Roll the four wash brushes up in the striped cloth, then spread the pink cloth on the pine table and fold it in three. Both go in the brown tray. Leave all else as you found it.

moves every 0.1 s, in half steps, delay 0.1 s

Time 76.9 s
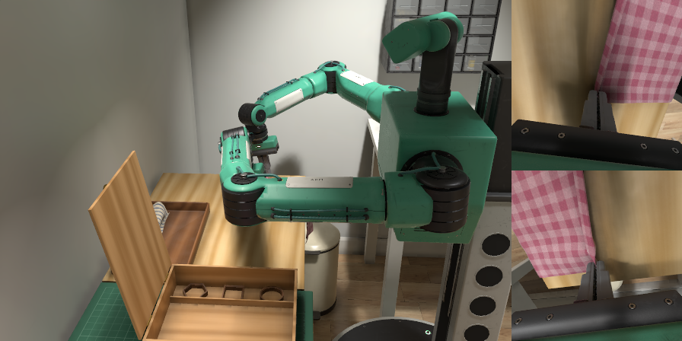C526 R494696632517599498404517522002e561629688 L483697584517599499596483478001e488637491

R393506525503500517500 L392508517501500516500
R399506524503500517500 L396508516501500516500
R407508524503500517500 L404506515501500518500e511494542
R426506521503500517500 L423504512501500518500e508490538
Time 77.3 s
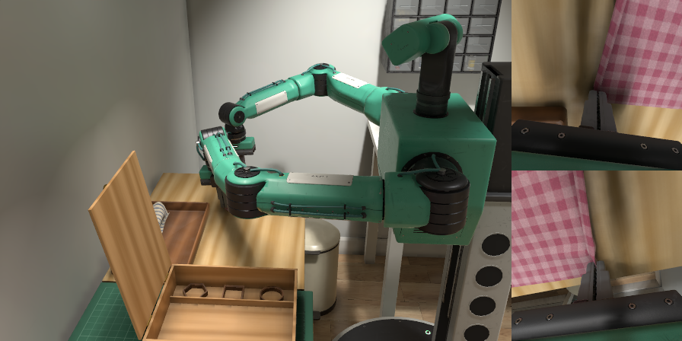C526 R476698636508600498403508522002e552629684 L465698588508600500597492478001e490637498

R447504516503500517522e482502489 L444502507499500516522
R472502510e491504494 L469504501500500512500
R487496504503500507500 L488496498
hold
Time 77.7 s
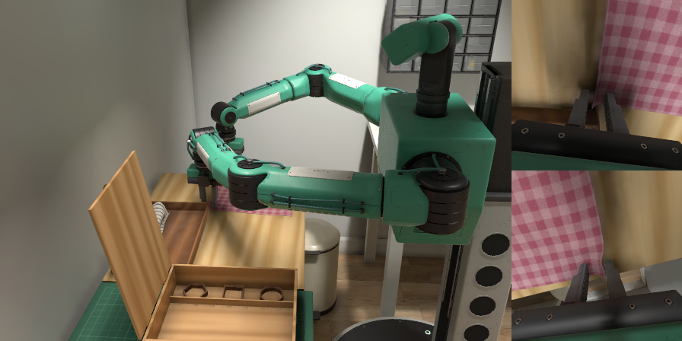C526 R469698639501600500402501522024e550629683 L457699589500600501598500478023e491635501

hold
hold
hold
hold
R479492503 L479492503
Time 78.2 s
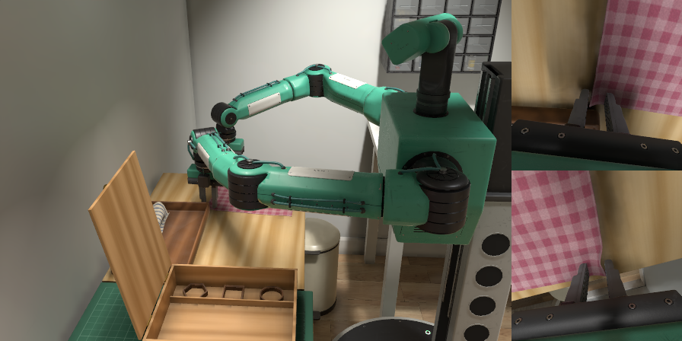C526 R469698639500600500402500522024e550629683 L457699589500600500598500478023e491635501

R460482508 L460482508
R461452506 L462450508
R484424501 L488424502
R536430490 L540432492
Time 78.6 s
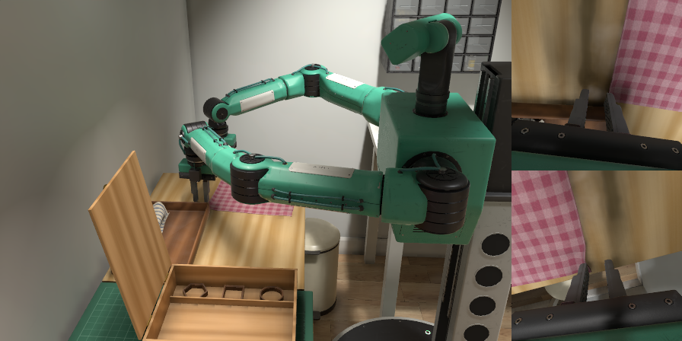C526 R462690640500600500402500522024e546627680 L451691591500600500598500478023e492631506

R582460479500500500520e550486530 L587462486500498500521e487478455
R608484473e565492537 L612484482
R612490471500498500500 L616490482
R614494470 L619494481
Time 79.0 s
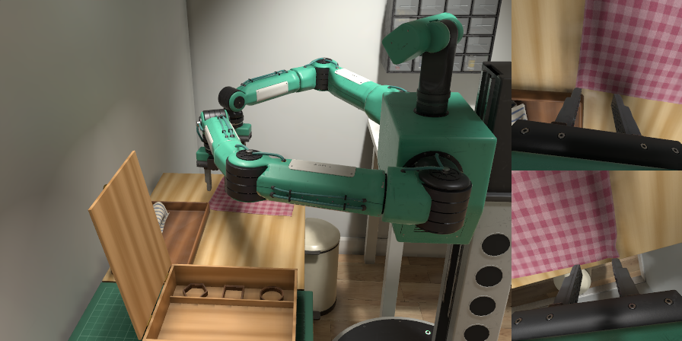C526 R481684635500600500402500521044e558625687 L471685588500600501598500479044e489627495

R614494470 L619494481
R614494470 L619494481498498498500e497492481
R614494470 L618494483
R614494470498498498500 L618492483
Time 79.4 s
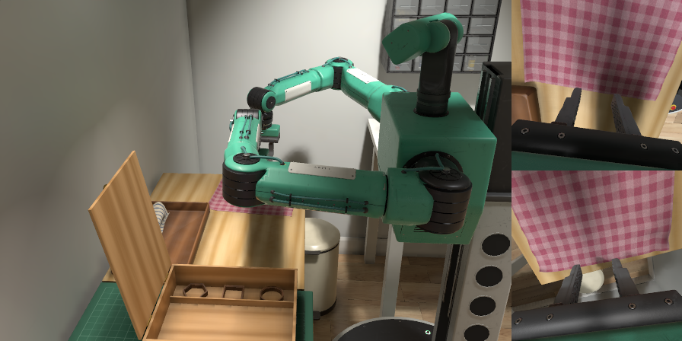C526 R504683630499600501402499521044e572626692 L494684584500600500598500480044e488626490

R612494471e562502516 L614494482500498500500
R597494475 L600494484
R578494478 L581494487
R547498487 L548496491
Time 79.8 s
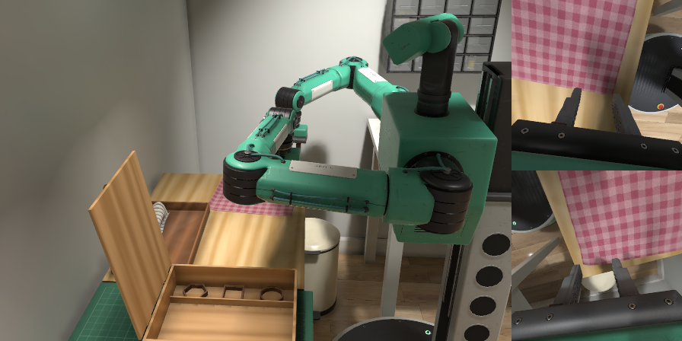C526 R523682625499600500402499520044e584627695 L515682581499600500598501480044e488625491

R519500493 L519500495498500498500
R505500497500498500500
hold
hold
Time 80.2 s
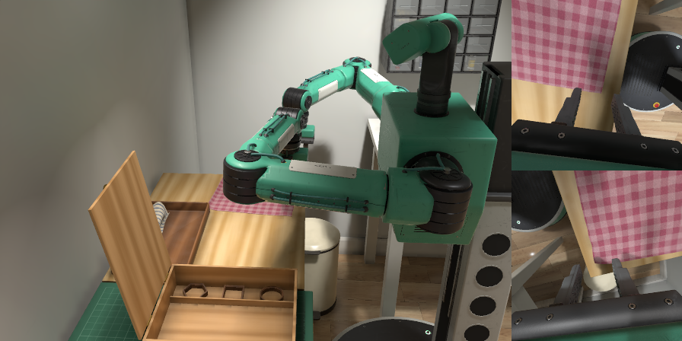C526 R526682624500600500402500519044e585627695 L517682581500600499598500480044e489625491

R504518503500500500486 L507518493500498500486
R505542509 L510542487502498500500e497518491
R504558511500498500500 L508560485
R503562507 L506562487502498502500
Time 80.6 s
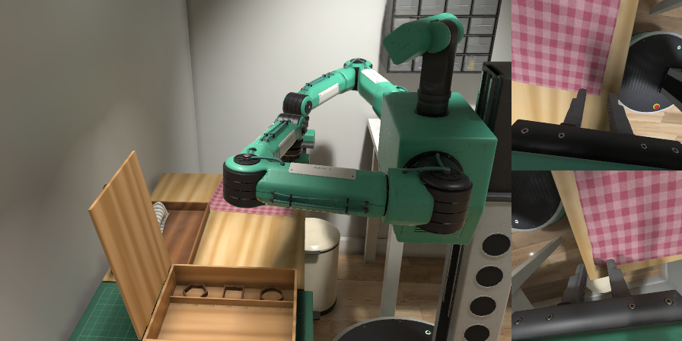C526 R526690626500600500402500519030e587629696 L518690579500600500598500481030e488629490

R504554503 L506556491
R502540500 L503542494
R502520498 L502522498
hold
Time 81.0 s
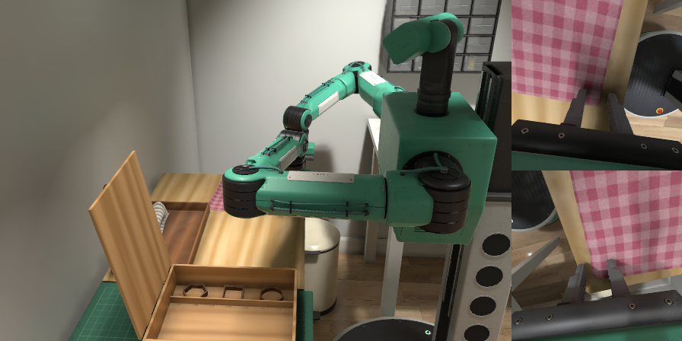C526 R526699626500600500402500519030e587632696 L519699578499600500598501482030e488634490

R502498498 L502498498
hold
hold
R500500498 L500500498
R500502498 L500502498
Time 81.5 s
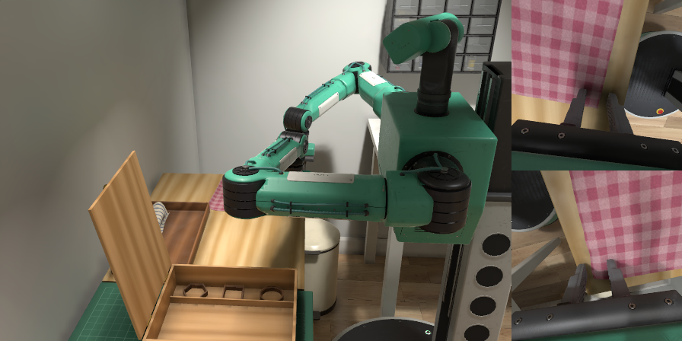C526 R526699626500600500402500519030e587632696 L519699578499600500598501482030e488634490

R502502498 L500504498
R502502498
L502502498
hold
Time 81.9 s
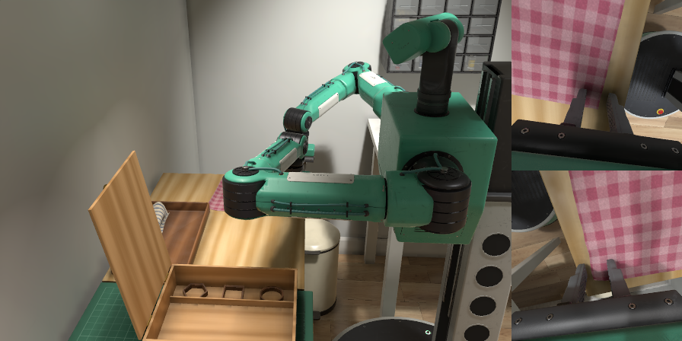C526 R526700626499600500402499519030e587632696 L519700578499600500598501482030e488634490

hold
hold
R502502498
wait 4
R500502498500500500493 L500502498500500498492
R496502499 L496502499
R494502499500500500492 L494504499500500500492
